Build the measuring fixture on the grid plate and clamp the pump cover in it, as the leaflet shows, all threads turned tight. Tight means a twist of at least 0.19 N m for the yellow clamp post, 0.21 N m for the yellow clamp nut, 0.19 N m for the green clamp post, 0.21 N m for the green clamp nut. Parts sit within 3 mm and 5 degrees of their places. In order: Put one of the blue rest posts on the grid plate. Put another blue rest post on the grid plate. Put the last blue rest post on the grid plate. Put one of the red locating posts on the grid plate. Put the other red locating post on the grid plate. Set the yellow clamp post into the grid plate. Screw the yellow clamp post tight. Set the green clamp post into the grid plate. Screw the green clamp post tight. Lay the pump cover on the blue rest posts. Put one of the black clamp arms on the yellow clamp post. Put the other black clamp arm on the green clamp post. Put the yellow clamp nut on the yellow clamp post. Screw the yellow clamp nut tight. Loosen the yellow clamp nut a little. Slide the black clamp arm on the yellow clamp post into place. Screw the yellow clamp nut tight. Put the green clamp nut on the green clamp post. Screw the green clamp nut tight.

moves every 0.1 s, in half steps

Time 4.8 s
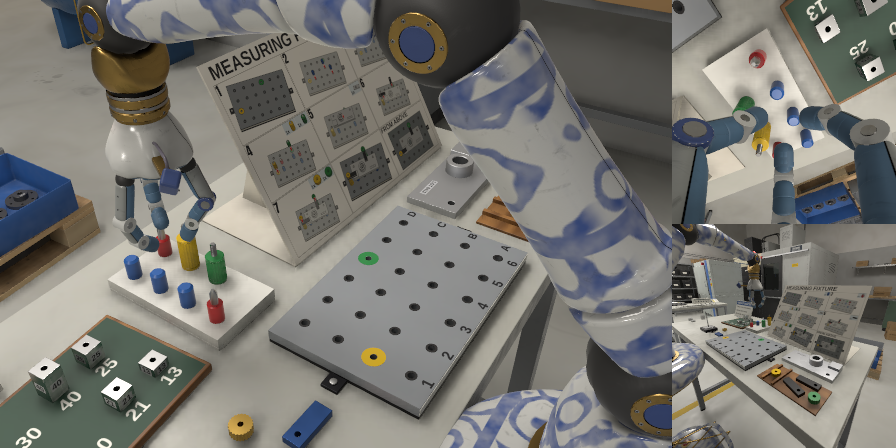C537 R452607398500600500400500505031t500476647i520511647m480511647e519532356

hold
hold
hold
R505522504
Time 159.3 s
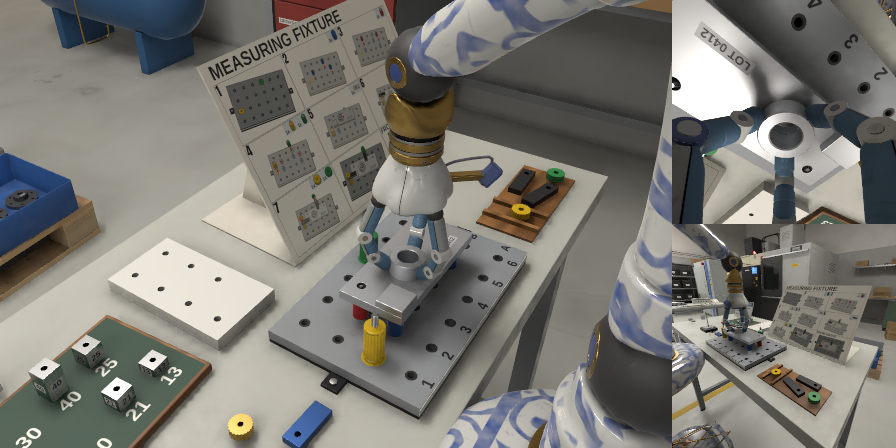C537 R523623402501600501459502409037t500475645i524513646m477514645e562515347

R500508500
R500504500
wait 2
R501502498t500514494i480490491m518491492
Rt500501500i499500500m501500500
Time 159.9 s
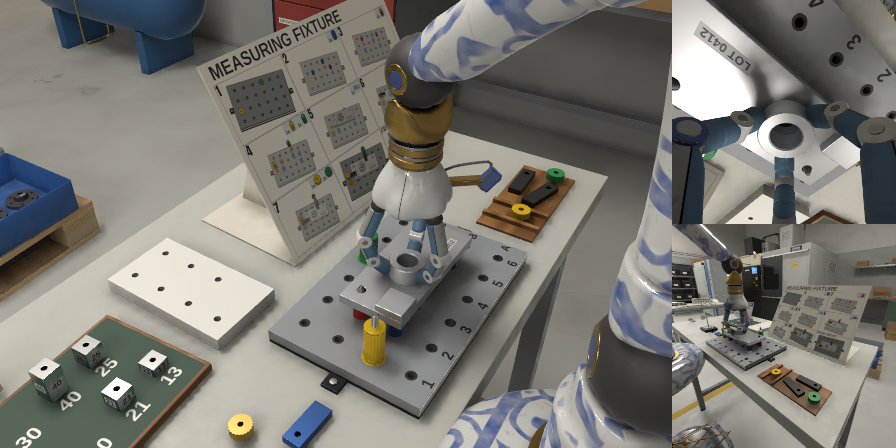C537 R523624401501600501460502409038t500475645i524513646m477514645e563515348

R500502500t500499500i501500500m499500500
Rt500499500i501501500m499501500
Rt500498500i501501500m499501500
Rt500498500i501501500m498501500
Rt500496500i503501500m497502500
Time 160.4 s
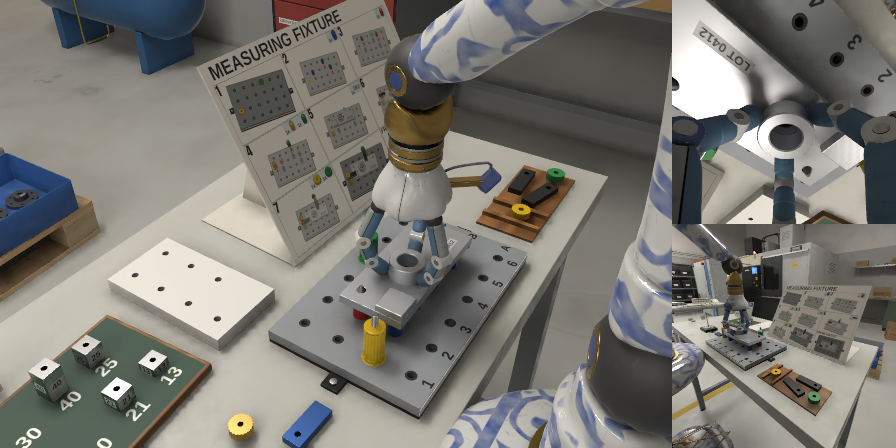C537 R523625402501600501459502409043t500472646i527515646m474515646e563515348

Rt500497500i502501500
Rt500497500i502501500
Rt500497500m498501500
Rt500497501m499501501
R500498500m499500501
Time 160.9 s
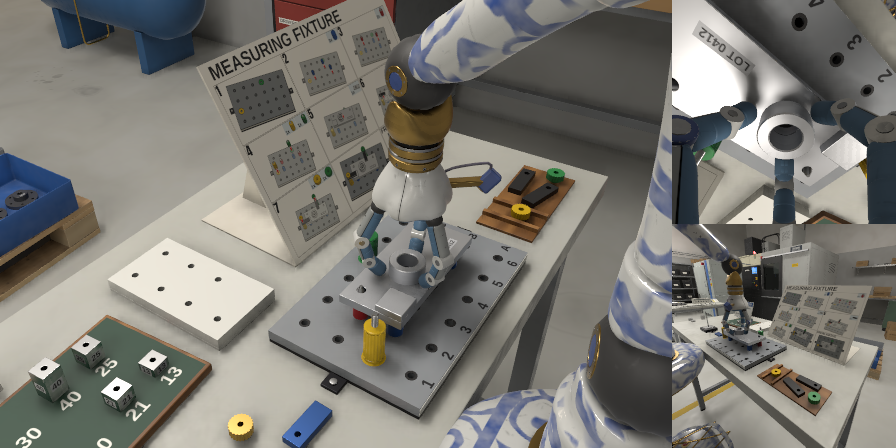C537 R523625401501600501459502409052t500466646i529516646m471517646e563515348

R500486500i501501501
R502466501
R513458516500504500500
R532460541500514500500
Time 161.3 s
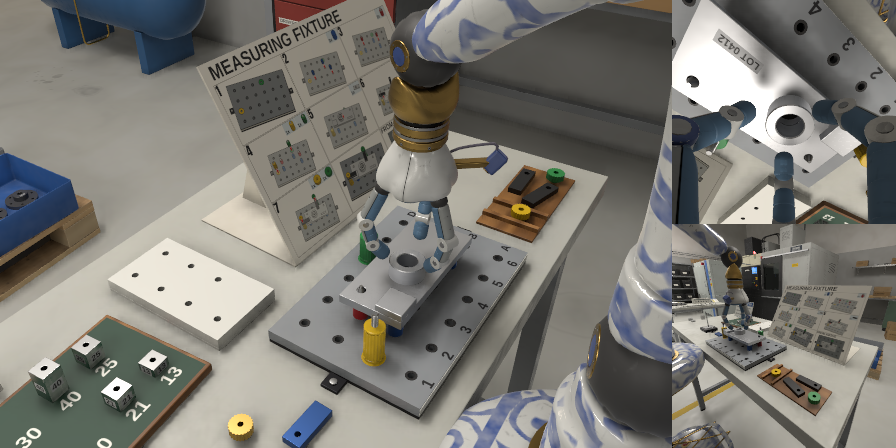C537 R525618404501600502457502410053t500466647i530517647m470517647e561515344

R554472569499524502500
R570486588499536502500
R579496599498544499500e548510577
R580500602498550499500e554516584
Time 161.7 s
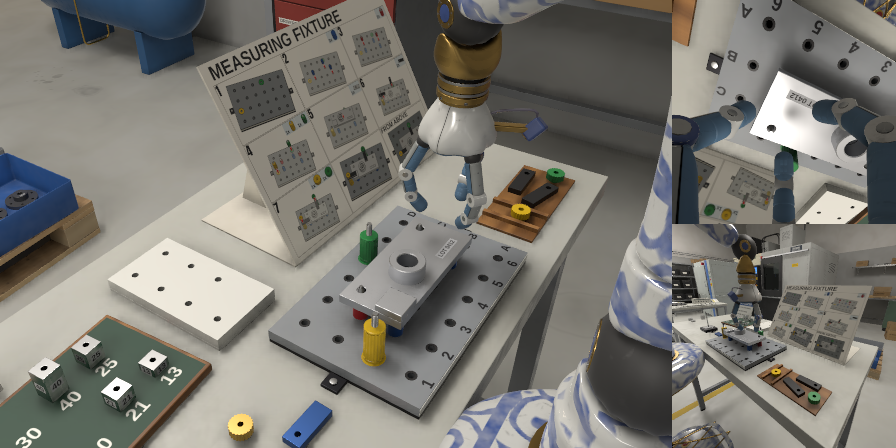C537 R540615422501600500434500425053t500466647i530517647m471517647e567516354

R582500603500556500500e552522579
R578502601501558498500
R578504601501560498500
R579504604501562498500
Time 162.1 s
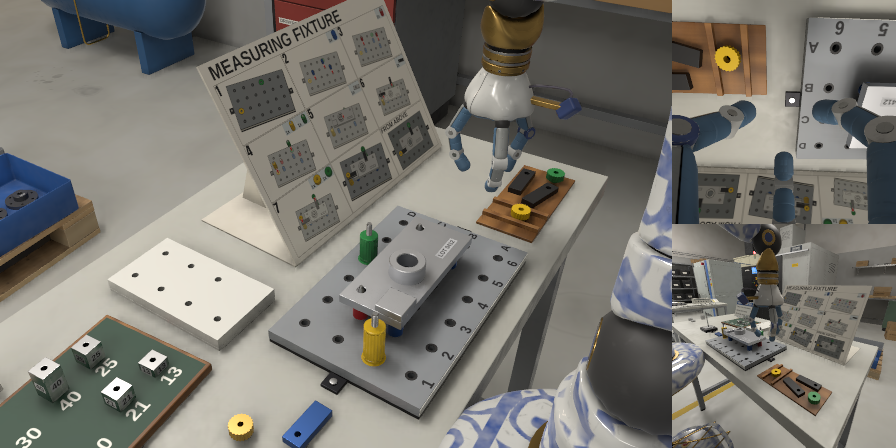C537 R557615444500600499409500459053t500466647i530517647m470517647e577522371

R580504602503560499500
R580504602503554499500
R579510599501550498500
R574520595501544498500
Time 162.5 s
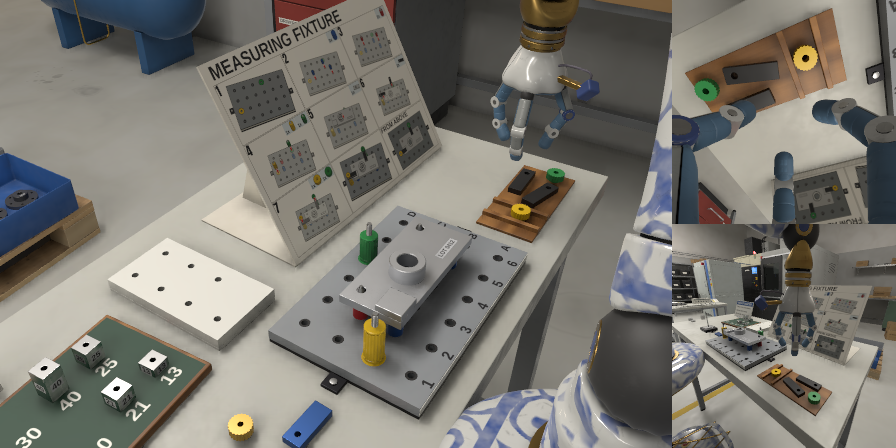C537 R574616465500600499400500497053t500466647i530517647m470517647e583531386

R557532576503532499500e522556561
R534540547503520499500
R513534522503510499500
R502516507
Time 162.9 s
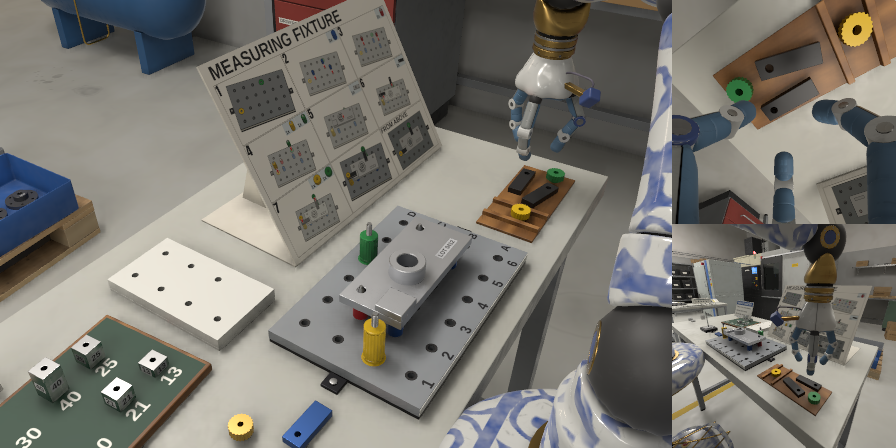C537 R580623474500600500400500510053t500466647i530517647m470517647e586541396

hold
hold
hold
R499500502
R499500502500504500500t500503500i497498500m503499500
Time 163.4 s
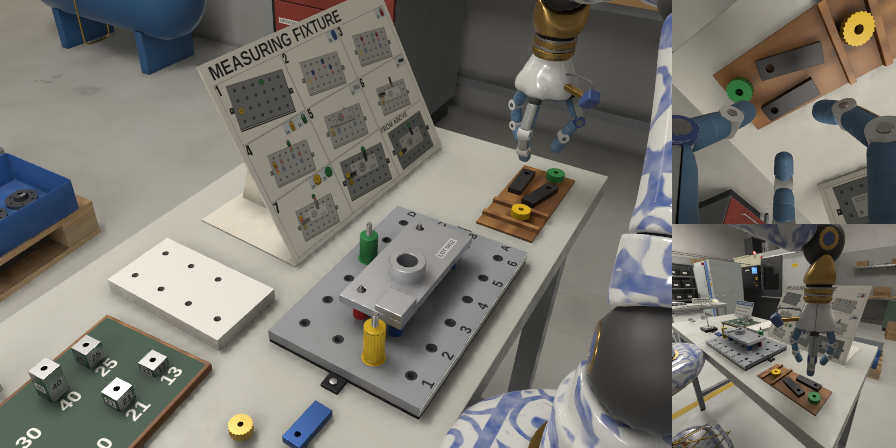C537 R580623474500600500400500510053t500466647i530517647m470517647e586541396

R501504509500526500500t500505500i495497500m505497500
R503508516500550500500t500505500i495497500
R503510516500562500500t500503499i495497498m504497498
R502512511500564500500t500512496i485491494m515492494
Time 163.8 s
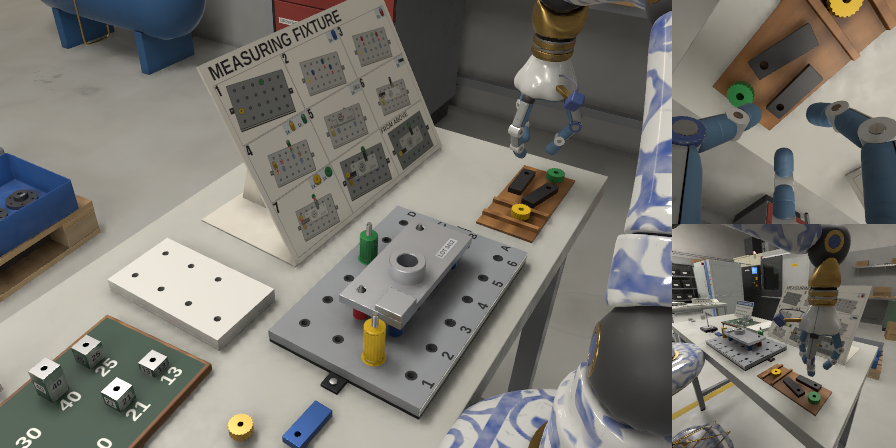C537 R581624476500600500408500539042t500471647i525514647m475514646e584542398

R502514507500564500500t500503499i496498499m504498499
R502514507500566500500t500508498i491495497m509495497
R500516504500566500500t500495502i507504503m493504503
R499520502500562500500
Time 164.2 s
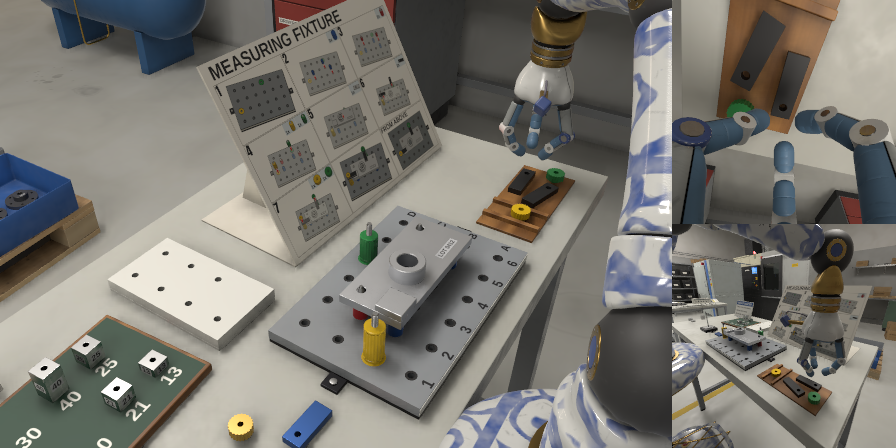C537 R581627478500600500437500578025t500478645i517510644m483510644e582544400

R500524500500544500500
R500528500500524500500i503502501
R500530500500510500500
R500530500
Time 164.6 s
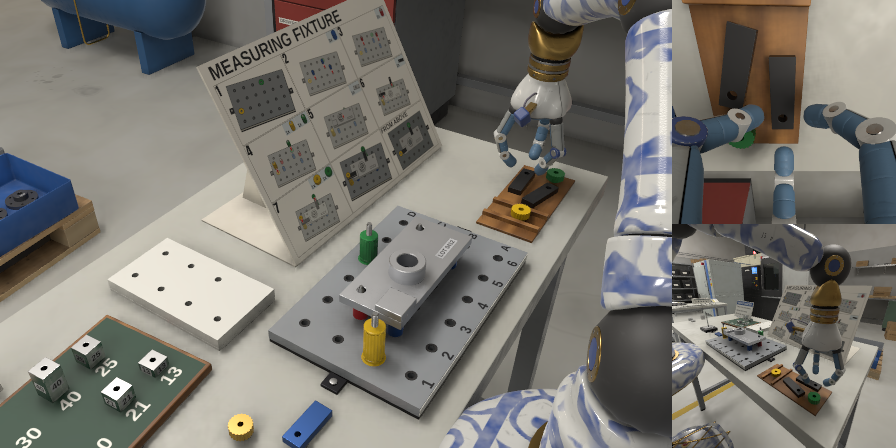C537 R581633478500600500456500590039t500473646i524514647m476514646e580545402

R501528498
R500524500
R500512500
hold
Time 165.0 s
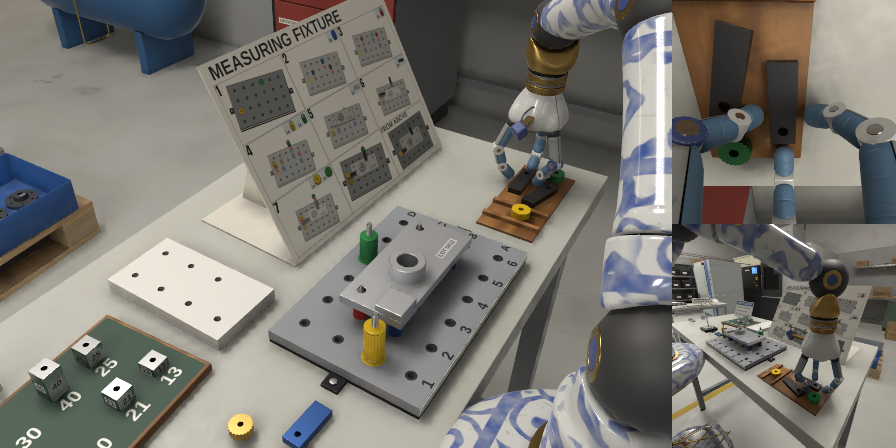C537 R581638478500600500456500590039t500473646i524514647m476514646e581546403

hold
R500500500t500502500i497499500m502499500
Rt500504500i496498500m504498500
Rt500504500i496497500
Rt500504500i496497500m504498500
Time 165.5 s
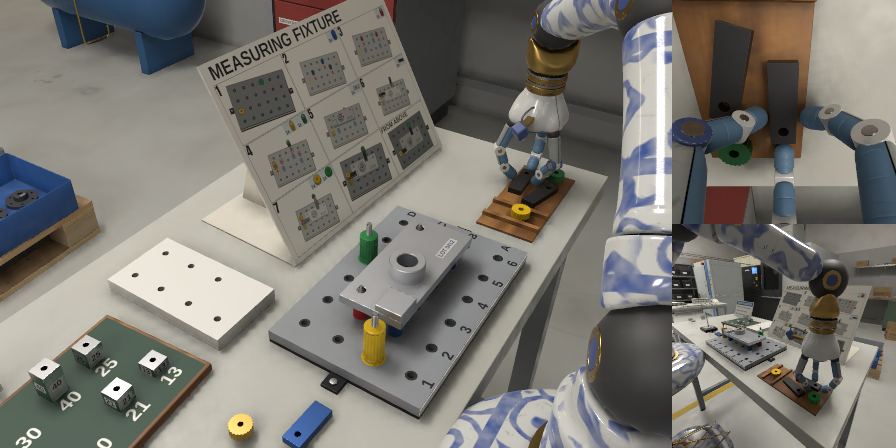C537 R581638478500600500456500590031t500476646i520511647m480512646e581546403

Rt500504500i496497500m504498500
Rt500504500i495498500m504498500
Rt500504500i495498500m504497500
Rt500502499i496498498m503498499
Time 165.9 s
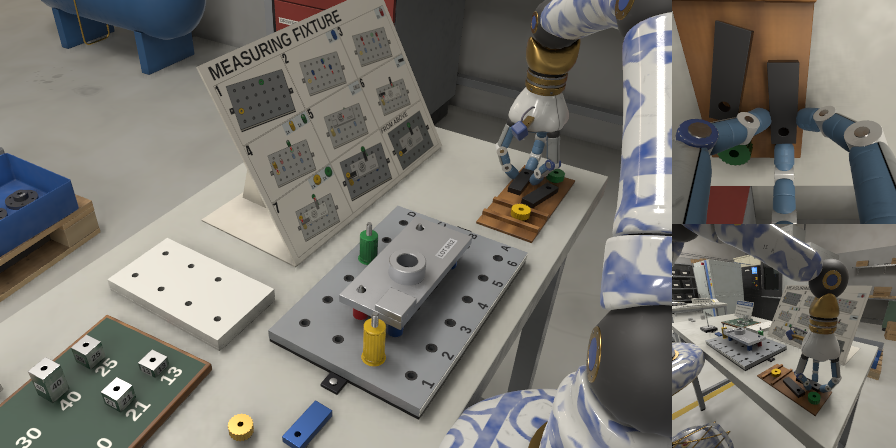C537 R581638478500600500456499590025t500479647i517510648m482511647e581546403

Rt500505497i492495495m508495496
Rt500510495i487492492m513493493
Ri487492493m513493493
Rt500510496
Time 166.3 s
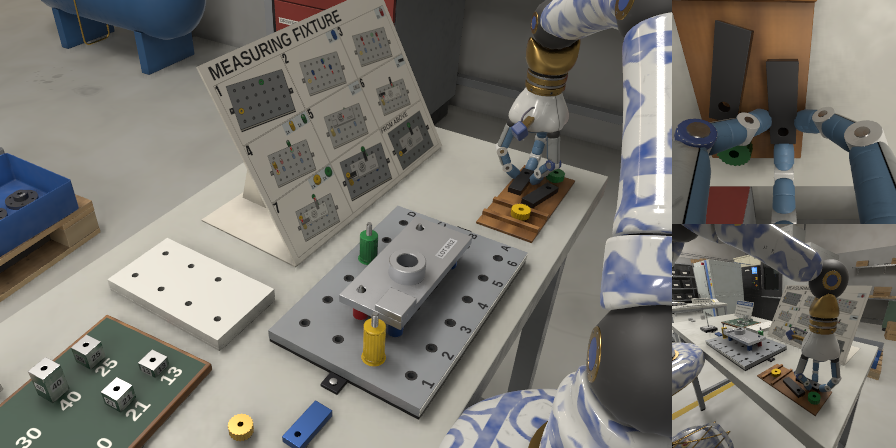C537 R581638478500600500456500590022t500480646i516509646m484509646e581546403

hold
Rt500508497i490494495m509495496
Rt500506498i492495497m507496497
R500496500
R500482500t500507497
R498464499500498500500
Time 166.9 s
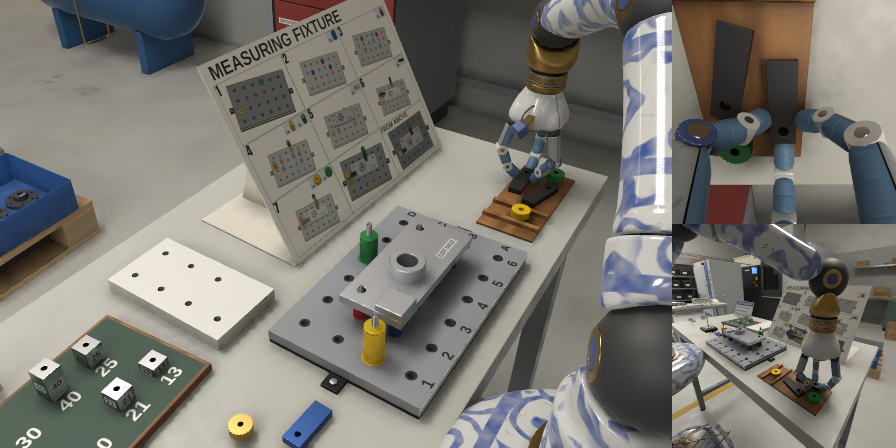C537 R581637478500600500456500590023t500480646i516509647m483510646e581546402

R495432492500492500500e503476480
R486408480500482500500i492494495
R471404457500462500500
R455416437500444500500t500508496i490493494m509494495
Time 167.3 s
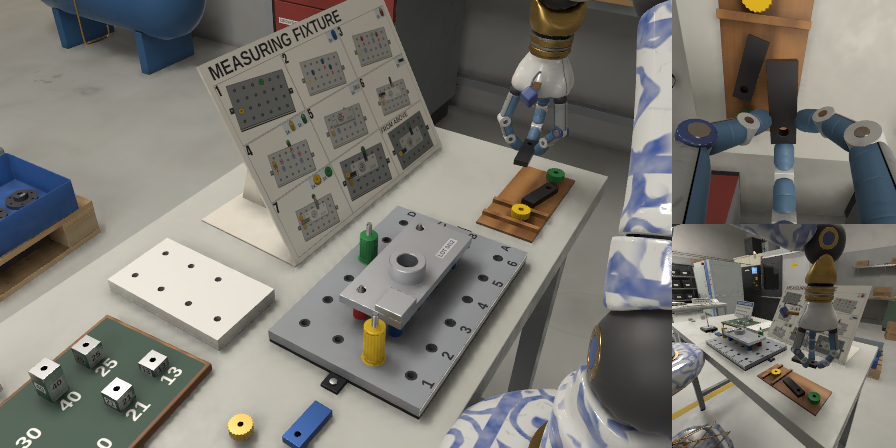C537 R578620473500600501443499582023t500480646i516509646m484510646e580538395

R447440423500434500500t500509496i489492494m511494495
R446462416497430501500t500510496i488492494m511493494
R447482419497430501500
R446492420497430501500
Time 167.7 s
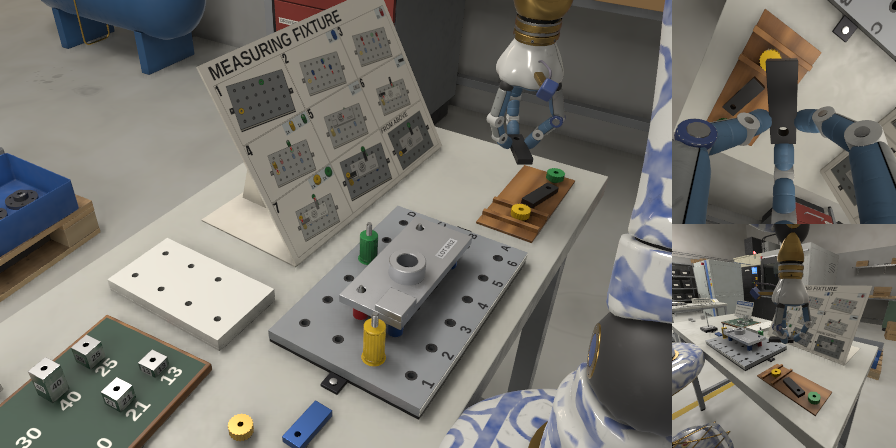C537 R568611458500600501414500550022t500480646i516509646m484509646e577526380

R449496424499430502500m511494495
R450498426499428502500
R453498430500430500500
R453498431500430500500
